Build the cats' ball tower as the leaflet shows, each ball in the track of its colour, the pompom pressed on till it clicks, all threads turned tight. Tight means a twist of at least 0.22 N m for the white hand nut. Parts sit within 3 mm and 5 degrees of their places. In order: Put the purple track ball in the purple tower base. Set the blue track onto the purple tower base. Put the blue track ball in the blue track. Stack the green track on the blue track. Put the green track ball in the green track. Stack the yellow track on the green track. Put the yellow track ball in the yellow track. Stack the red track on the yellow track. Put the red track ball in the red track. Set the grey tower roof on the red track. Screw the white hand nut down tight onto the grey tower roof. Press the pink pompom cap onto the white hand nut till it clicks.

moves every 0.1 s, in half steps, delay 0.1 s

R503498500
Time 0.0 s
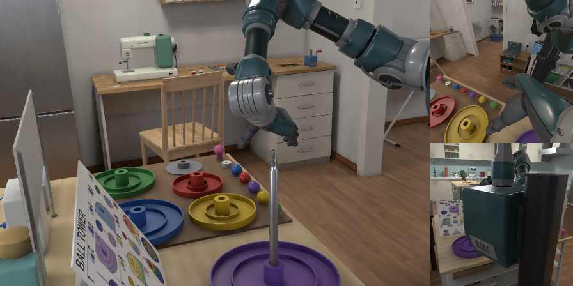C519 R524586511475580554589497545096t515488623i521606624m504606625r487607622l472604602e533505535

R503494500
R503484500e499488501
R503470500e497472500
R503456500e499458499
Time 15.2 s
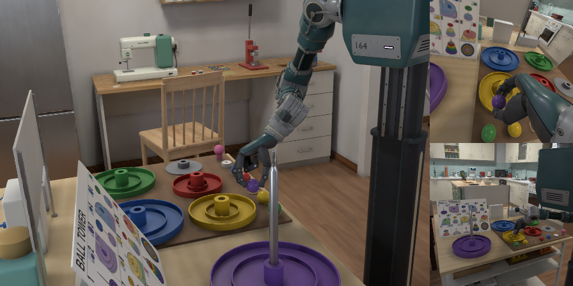C519 R518627537496593464400500509030t515523624i524567626m506569625r490542556l478541551e559585636

R504496385499468501500r500501499
R504498385500466500500t502515497m500494498e454522417
R506500386499466499500r500501500e454516417
R506500386497468500500e459512417
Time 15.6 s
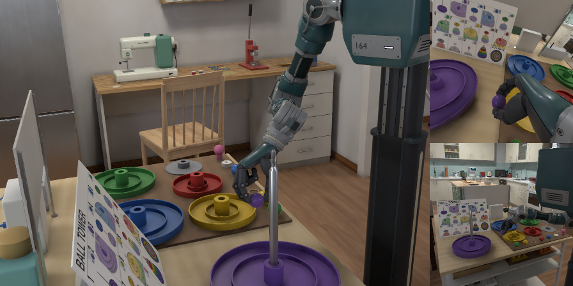C519 R519627514505593464401500486030t515523624i524567626m506569625r490543556l478542551e551592619

R505504396499472501500e466508421
R505508408499476501500
R505516429500482500500
R506522449499490499500
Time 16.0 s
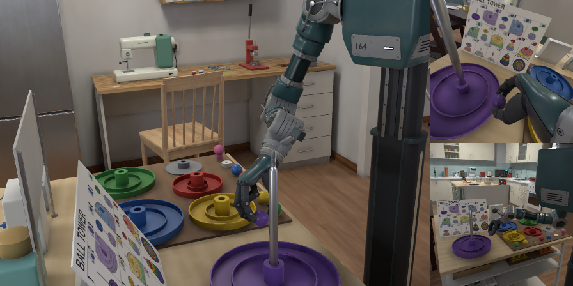C519 R520629491512593465406500466030t515523624i524567626m506569625r490543556l478542551e543594599

R504516474
hold
Rt501510498i499494498m500496499
R501500501
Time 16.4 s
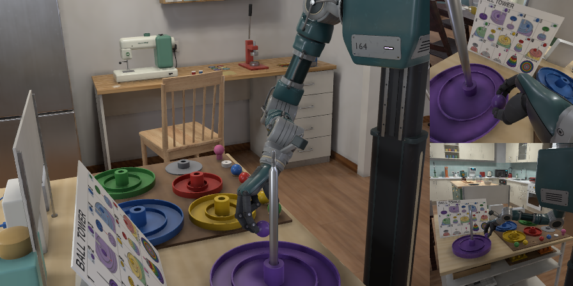C519 R520631488513593465406500465030t515523624i524567626m506569625r490543556l478542551e544594596

hold
hold
R499522504
R495542509501498501500
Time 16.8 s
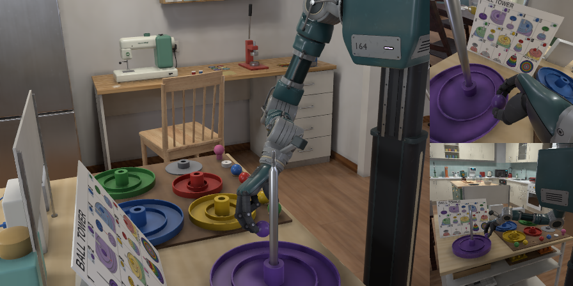C519 R519632488513593465406500465030t515523624i524567625m506569625r490543556l478542551e544595596

R496550510
R497544506
R501536501
R501526499e500500500
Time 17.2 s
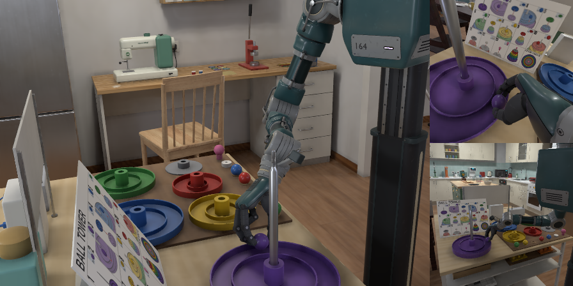C519 R518642490513593465407500464030t516523624i524567625m506569625r490543556l478542551e546595598

R503514500e497498500
Rt499512498i499493499m500495499
Rt499513497i499492498
R501508501t499515497m500494498
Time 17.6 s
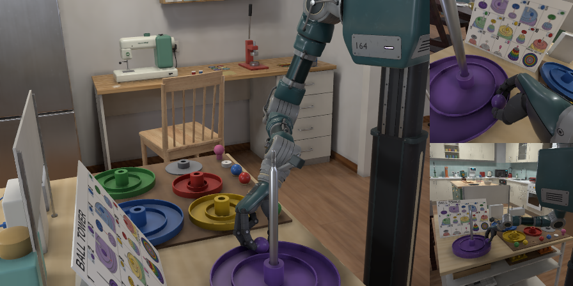C519 R518643490513593465407500464030t517523624i524567626m506569625r490543556l478542551e545595598

Rt499511498i499493499m500496499
R502508504t500504500i500498500m500499500
Rt500499500i500501500m500501500
R502510504t500499500i500502500m500502500
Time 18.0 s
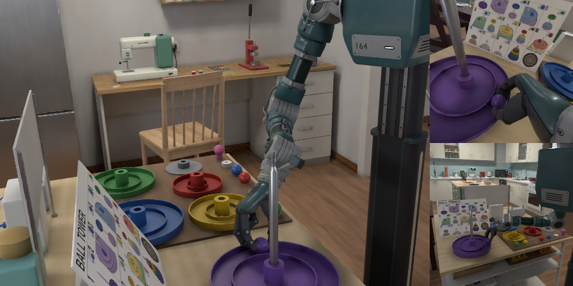C519 R519643490513593465407500464032t517521625i524568626m506569625r490543556l478542551e545595598

Rt499499500i499502500m500503500
Rt499498500i499502500m500503500
Rt500496499i499504499m500504500
hold
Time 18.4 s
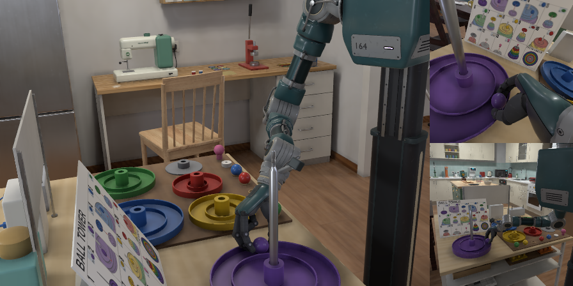C519 R518644490513593465407500464038t517519624i523571626m506573625r490543556l478542551e546595598

Rt499499500i500505500r500499502l500499501
Ri500503500r500498506l501498505
Rm500501500r500499504l500498504
Rt499501500r500499503
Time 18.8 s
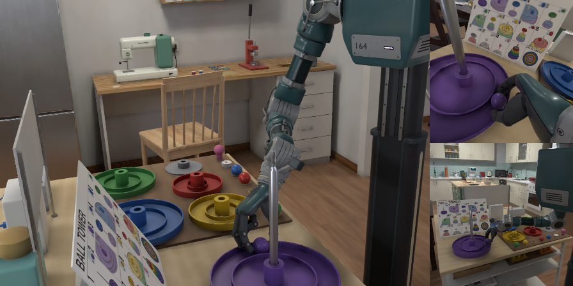C519 R518644490513593465407500465042t516518624i523576625m506575625r490541559l478540553e546595598

Rt499501500r500500502l500500502
R499494501499502501500t498497500i500503500m500503500l501500503
R485468513497506500500t498490500i500508500m500509500r500500502
R469444528497512500500t499490500i500509500m500509500r500500502
R446440545494520500500m500507500r500500502l500500502
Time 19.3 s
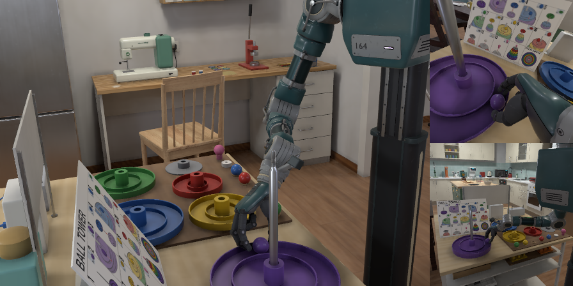C519 R517642491512593464406500466048t515515624i523579625m506578625r490541562l478540557e545595599

R428454553494526500500r500500502e482486538
R414468559493530499500e479484538
R408478560493530499500r500499501e482484535
R407484558492530500500r500499501e487486532
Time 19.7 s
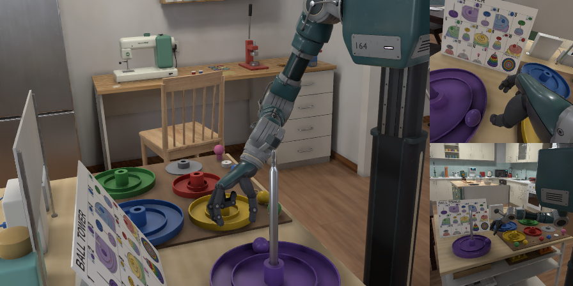C519 R503632501506591459402498483062t514508624i523585625m506585625r490541565l478540559e542592606

R404484556493530502500
R403486553494530500500
R402488549494530500500
R400490547492530500500e480490504
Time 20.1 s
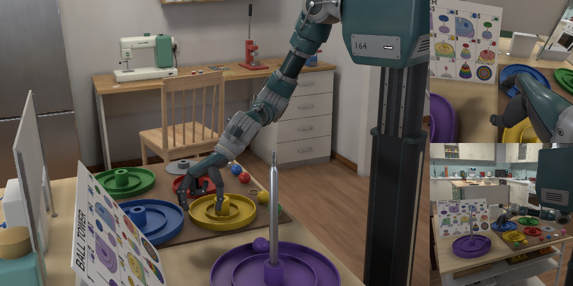C519 R483628513497589454400498504062t514508624i523585625m506585625r490540566l478540559e539590611

R400490547492530500500e477488501
R400492550493530502500e477490495
R403494547494528500500
R410500543494526500500
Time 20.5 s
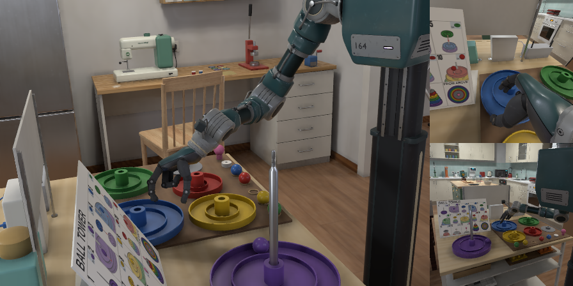C519 R459626524485586451404499527062t514508624i523585625m506585625r490540566l478540559e534587610

R420506538494524500500
R441518530496518502500
R460522520
R481516509
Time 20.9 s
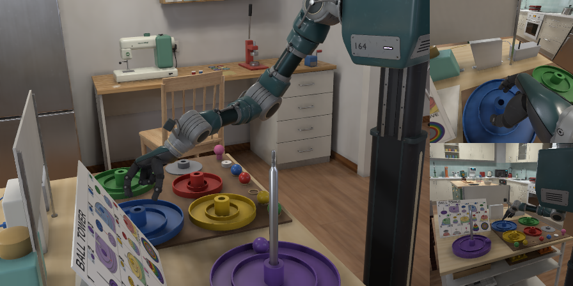C519 R444628530478584450408500540062t514508624i523585625m506585625r490540566l478540559e532587607

R494506503500502500500
R503500500
hold
hold
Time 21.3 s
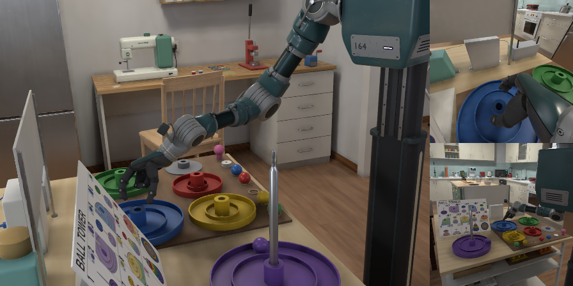C519 R441630532478584450409500542062t514508624i523585625m506585625r490540566l478540559e532587606

hold
hold
R504498501
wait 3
R504522501t501505500i500495500m500495500
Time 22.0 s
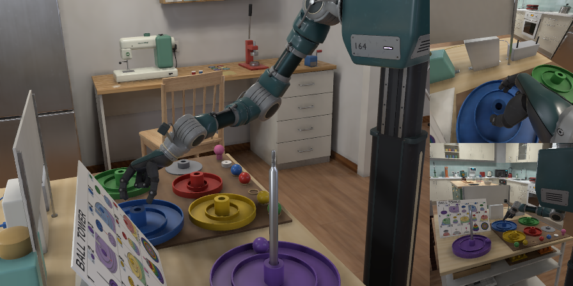C519 R441630532478584451409500542062t514508624i523585625m506585625r490540566l478540559e532587607

R506546503500500503500e507504495
R507554501t500505500i500495500m500495500
R504540501t500505500i500495500m500495500
R503522500i500495500m500495500
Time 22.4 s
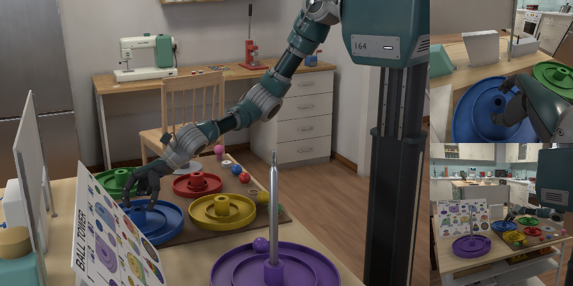C519 R442638533477584451409499542052t515513624i523580625m506580625r490540566l478540559e533588605

R503506500t500504500i500495500m500495500
Rt500504500i500495500m500495500
Rt500504500i500495500m500495500
Rt500504500i500495500m500495500
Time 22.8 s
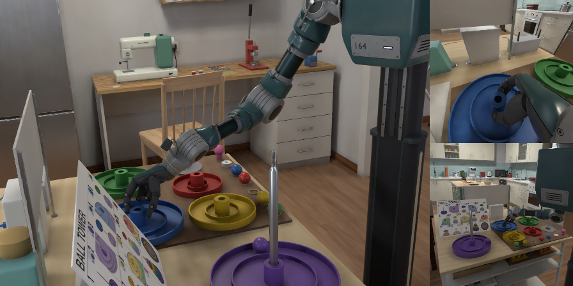C519 R442640533477584451409499542042t515517624i523575625m506575625r490540566l478540559e534588605

Rt500504500i500501500m500495500
Rt500504500i500501500m500495500
Ri500497499m500498499
Rt501512498i500492499m500495498r500500498l501500498
Rm500494498r500500497
Rt501515497i499492499m500493498l501500497
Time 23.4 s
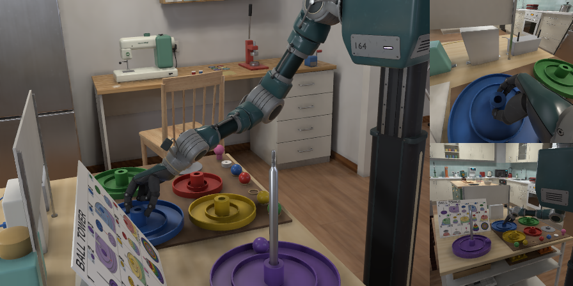C519 R442640533477584451409499542034t515522624i524572625m506570625r490540565l479540558e534588605

Rt501517496i499491498m500491497r500500497
Rt502519495i499490498r500500497l501500498
Rt502520495i499488498m500489497l500500498
R504492498500498500500r500500497l500500498
R510464498l500500498
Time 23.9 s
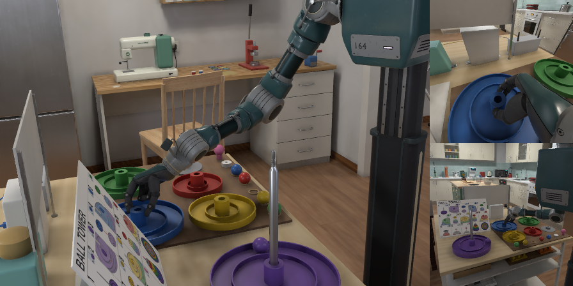C519 R442640533477584451409499542033t515522624i524571626m506570625r490540561l479540555e534588605

R517432496500496500500
R535408491500490500500t503522494m499489496r500501498l500501498
R553400483500484500500t503525493i498487496m499488495e489482542
R567404474500480500500t503527492i498486496m499486495r500501498e489482539
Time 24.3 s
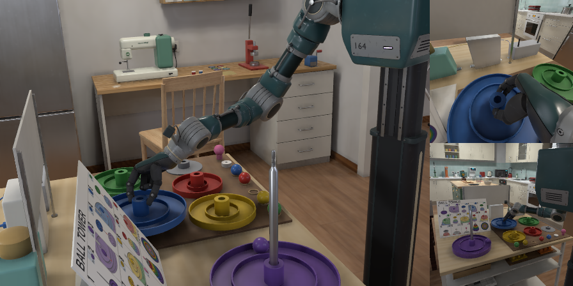C519 R445629531479584450408500538032t515522624i524571626m506569626r490540559l479540553e533587609

R571408467500480500500t503528491i498485496r500501499l500501499e489484527
R575414460500478500500m500486495e489488515
R576416455500478500500t504529491r499501499l500501499e486490504
R571416451500480500500e481492491
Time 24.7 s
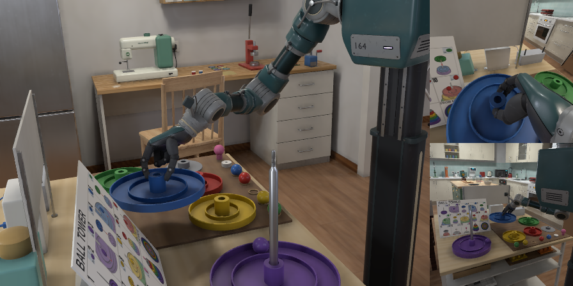C519 R461609523487584447403500523032t515523624i524570626m505569625r490541557l478541551e531584615

R565414449500480500500e476492478
R562412443500480500500r500502499e471490466
R561412442500478500500
R559412440499478501500
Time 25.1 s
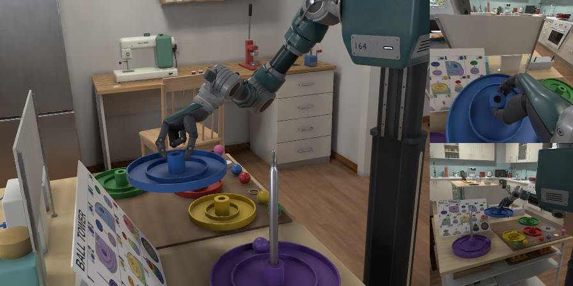C519 R474592512494584446401500510032t515522624i524570626m505569625r490543556l478542551e526582608

R558412442499480501500
R561414442500480500500
R561416442500480500500
R566420439500480500500e469478424
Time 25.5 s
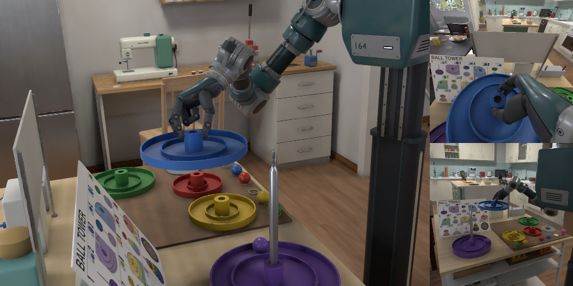C519 R484577502501584446400499498032t516522624i524570626m506569625r490543555l478542551e521580598

R571426437500480500500
R575438433500480500500
R580454427500480500500
R583472421500480500500
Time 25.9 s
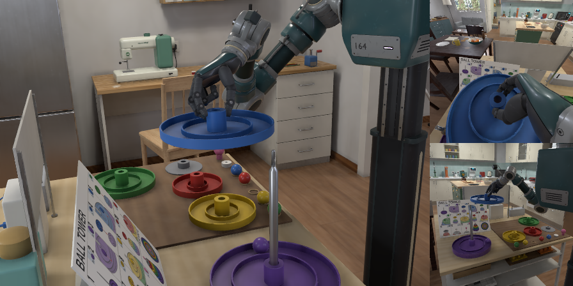C519 R500561486510584447402500482032t516522624i524570626m506569625r490543555l478542551e517576576

R583486421500480500500
R577500424499482499500e518496441
R570508434497486500500e517496451
R560512446500490500500e507492466
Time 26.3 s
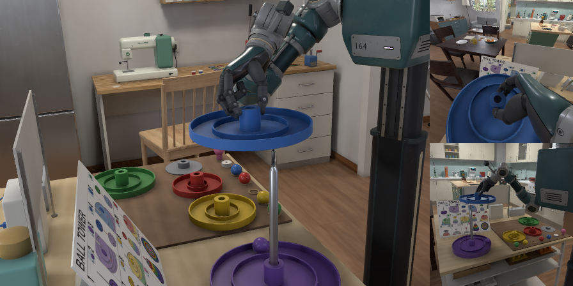C519 R516560470517584448405500469032t516522624i524570626m506569625r490543555l478542551e520574562

R548512459500494500500e497486476
R529506477e494488489
Re497496497
hold
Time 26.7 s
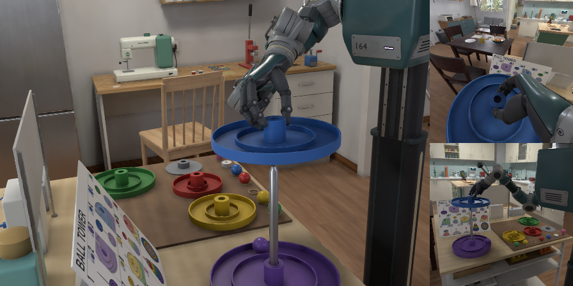C519 R523562463518584449406500466032t516522624i524570626m506569625r490543555l478542551e520572559

hold
R503500500t502528491
R500504494499500501500
R497510492
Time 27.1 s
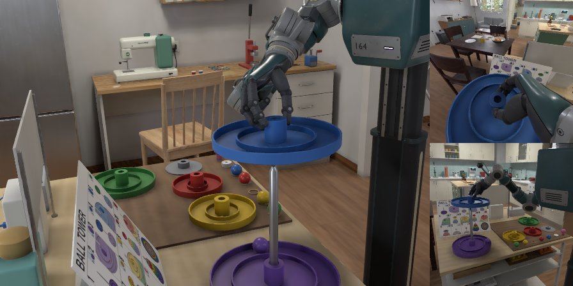C519 R523562463519584449406500466032t515522624i524570626m506569625r490543555l478542551e520572559

R497516492500500503500
R497520494500500503500
R500528497500500503500
R503538500
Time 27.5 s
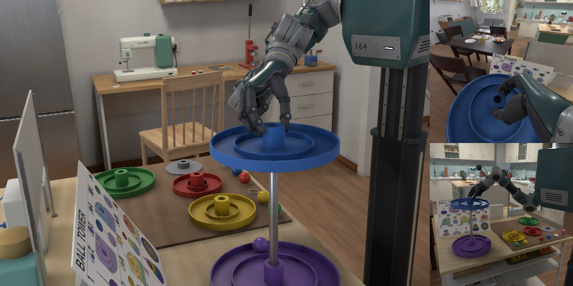C519 R522565462517584449406499466032t515523624i524570626m506569625r490543555l478542551e521573560

R504548501
R503554503
R503564503
R503574500
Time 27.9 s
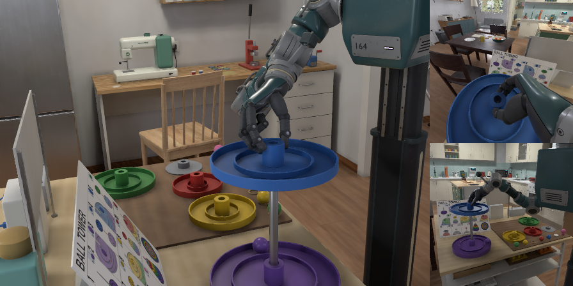C519 R522576462517584449406498466032t515523624i524570626m505569625r490543555l478542551e524579566

R506592500
R504604501
R503610503
R504608501
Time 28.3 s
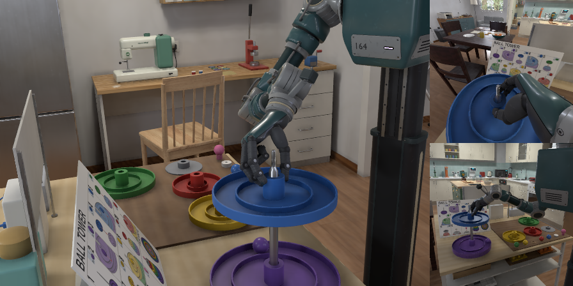C519 R522593462517584449406498466032t515523624i524570626m505569625r490543555l478542551e528584572

R504606501
R504600501
R504588501
R504572501
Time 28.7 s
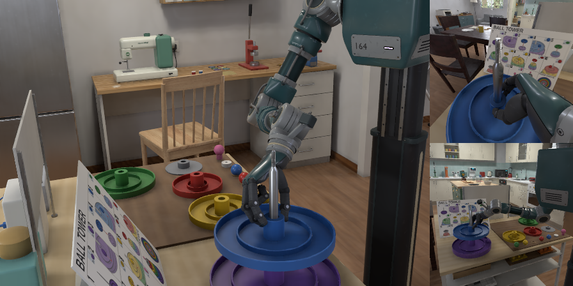C519 R522615463517584449406498465032t515523624i524571626m506569625r490543555l478542551e534589578

R504552501
R504536501
R504518501
hold
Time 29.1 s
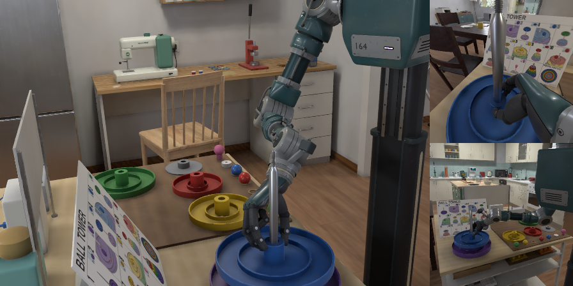C519 R523628463517584449406498465032t516523624i525571626m506569625r490543555l478542551e538591579

hold
Rt501521494i498488497m500490496
R504502501t500507499i499496499m500496499
Rt500499500i500501500m500501500
Rt500499500i500501500m500501500
Rt500498500i500501500m500502500
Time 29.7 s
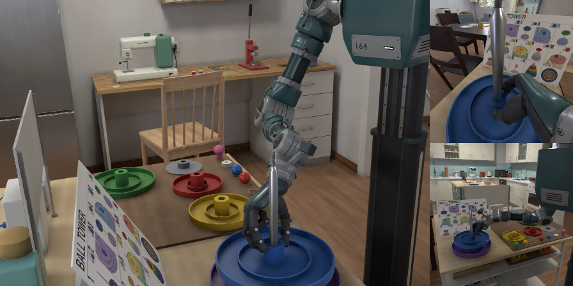C519 R523628463517584449406498465035t516521624i525573626m506571626r490543555l478542551e538592579

Rt500498500i500502500m500502500
Rt500494500i500505500m500506500r500499501l500499501
Rt499492500i499509499m500509500r500499502
Ri499506500r500498506l501498505
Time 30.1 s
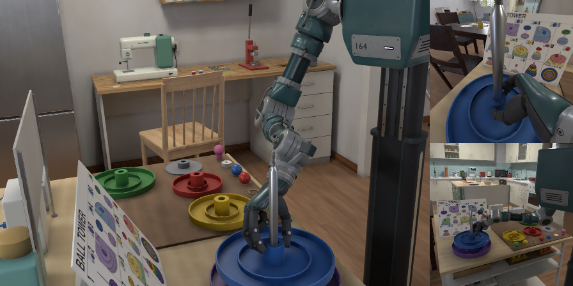C519 R523628463517584449406498466046t516516624i525578626m506576626r490542556l478541551e538592579

Ri499502500r500499504l501499503
Rr500498507l501499506
Rr500499505
R502496504500502500500t500498500i500502500m501502500r500499505l500499504
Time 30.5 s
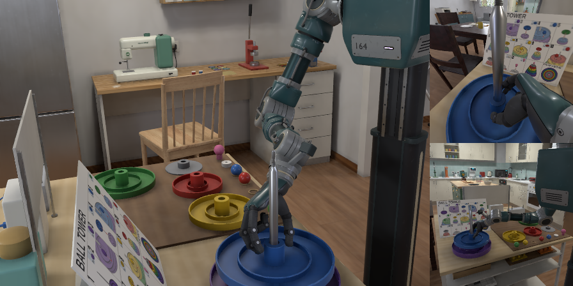C519 R523628463517584449406498466053t515513624i524581626m506581626r490540564l479540557e538592579

R495484533500506500500t500497500i500503500m501503500r500500502l500500502
R486472566501510499500e487498556
R485470594501518499500m500502500e494500575
R488476605503528497500e508504577
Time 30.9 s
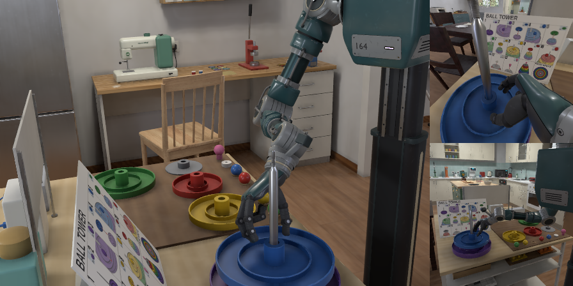C519 R520624474513584448404499473058t515510624i524583626m507583626r490540566l478539559e537592589

R493488609506534497500e522508577
R494494611506536497500e526506575
R494500611506536497500e529502575
R494502614506536497500e531498576
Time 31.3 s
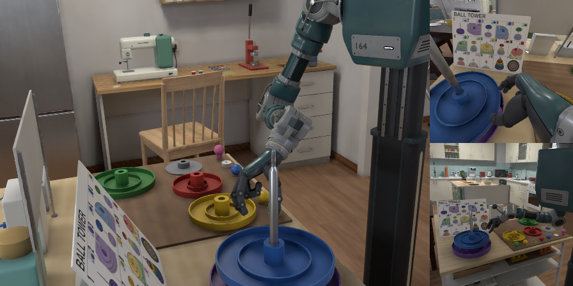C519 R519622494504586449400501493058t515510624i524584626m506584626r490540566l478539559e541593601

R494502614506536497500e530494574
R494504614506536497500e530490574
R494506611506536497500e529486572
R494508611506536497500e530480571
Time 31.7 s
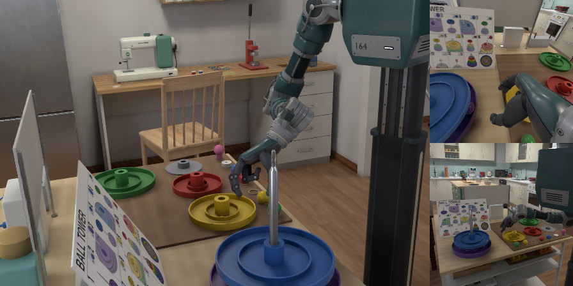C519 R517622520492588452402503521058t515510624i524584626m506584626r490540566l478539559e549591620

R496508612506536497500e529478569
R496508612506536497500e529474569
R496508612506536497500e527470568
R494508611506538497500e527466565
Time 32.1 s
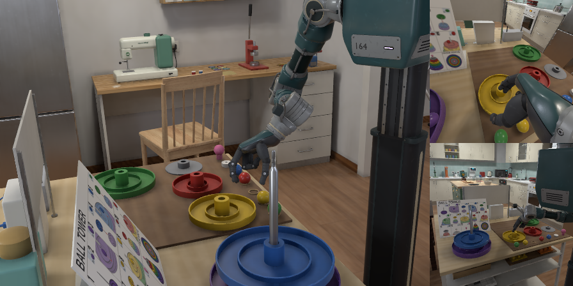C519 R515623543483589458410504544058t515510624i524584626m506584626r490540566l478539559e555586634

R494510611506538497500e527462562
R494510611506536497500e526460561
R494510611506536497500e526456561
R495510609506536497500e525456555
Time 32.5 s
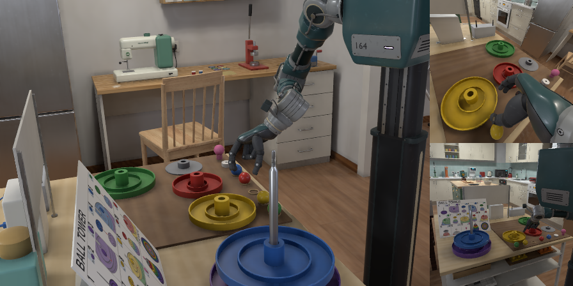C519 R514625564476591465423503563058t515510624i524584626m506584626r490540566l478539559e559580643

R495510609507536498500e527454551
R494512608507536498500e529454548
R494514608506536497500e529454542
R494516605506534497500e530456538
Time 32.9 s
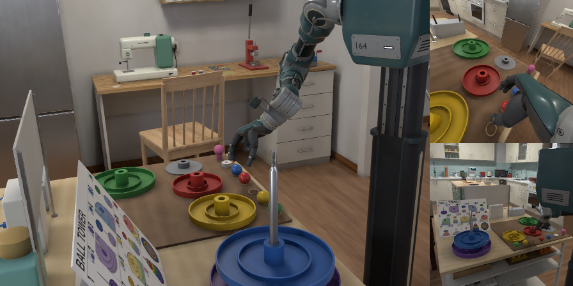C519 R512626587470592475441502581058t515510624i524584626m506584626r490540566l478539559e564570654

R495518598506530497500e529460534
R496520585504524498500e524464527
R496524567503516500500
R497526548503508500500
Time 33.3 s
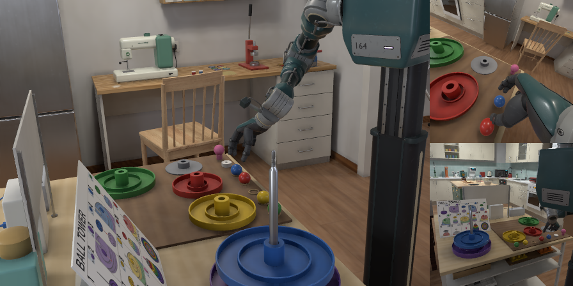C519 R511630607467593484458501591058t515510624i524584626m506584626r490540566l478539559e570562661

R500520524
hold
hold
hold
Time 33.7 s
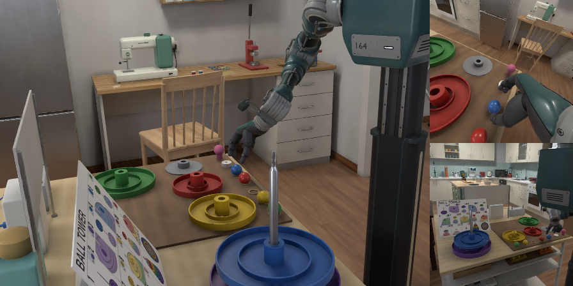C519 R511633612467593485459500591058t515510624i524584626m506584626r490540566l478539559e572559663

hold
hold
R500500497
R498500496
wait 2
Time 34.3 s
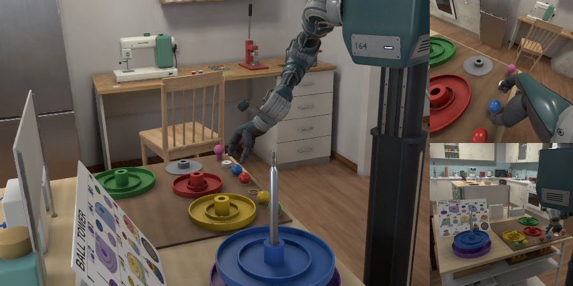C519 R511633611467593485459500591058t515510624i524584626m506584626r490540566l478539559e572560663

hold
R500522494t500505500i500496500m500495500
R498544490e496524483
R498548490501500499500t500505500i500496500m500495500e496526483
R500536494t500504500i500495500m500494500e497516489
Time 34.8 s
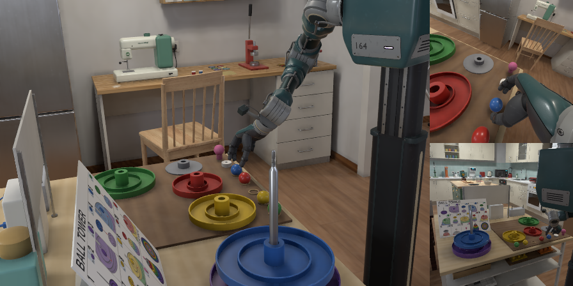C519 R510638611467593485459500591052t515513624i524581626m506580626r490540566l478539559e572562661

R503522497t500504500i500494500m500494500
Rt500504500i500494500m500494500
R501500499t500504500i500494500m500494500
Rt500504500i500493500m500494500
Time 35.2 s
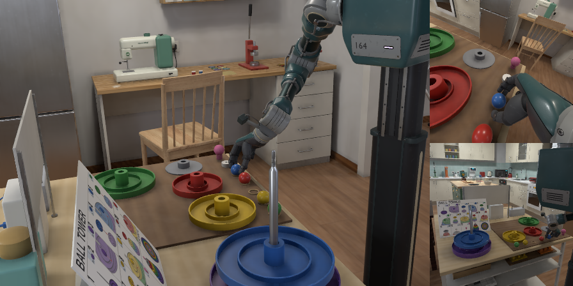C519 R511643610468593486459500591040t515518624i524574626m506573626r490540566l478539559e572565659

Rt500504500i500493500m500500499
Rt500504500i500493500m500502500
Rt500503499i500497499m500497499
Rt500508498i499495498m500493499r500500498l501500499
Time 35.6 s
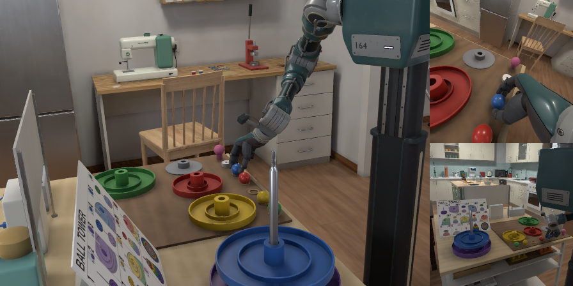C519 R510643610468594486459500591034t515520625i524569626m506571625r490540566l478539559e572565659

Rt501514497i499493497m500491498r500500497l501500497
Rt501515497i499492498
Rt501513498i499493499r500500497
Rt501510498i499495499m500496499r500500497l500500498
